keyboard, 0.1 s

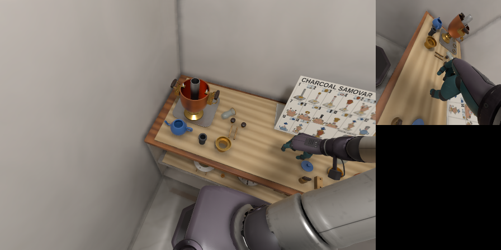R 432 684 272, 7 99 8, -82 1 58, 29, tips 15 16 125, 15 77 126, 6 44 74, -10 40 66, -22 39 60. Base. Camera 858, 0 86 51, 100 0 0

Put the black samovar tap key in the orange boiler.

> d19 f13 s13 e1
